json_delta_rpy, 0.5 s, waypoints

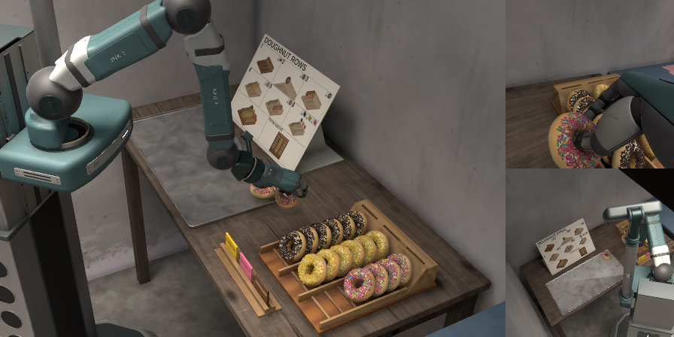R 545 234 918, 21 51 -83, 98 -16 15, 12, tips 15 27 124, 15 64 126, 6 44 65. Base. Camera 836 -1047 1903, -25 78 -57, 95 31 1

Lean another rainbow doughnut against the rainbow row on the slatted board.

{"arm": {"position": {"x": 132.0, "y": -149.8, "z": 6.7}, "rotation": {"roll": 13.1, "pitch": 1.0, "yaw": -25.3}, "grip": 0.00, "thumb": {"thumb_x": 1.9, "thumb_y": 6.1, "thumb_z": -1.0}, "index": {"index_x": 0.8, "index_y": -6.3, "index_z": -1.4}, "middle": {"middle_x": 0.0, "middle_y": 0.1, "middle_z": 0.0}}}
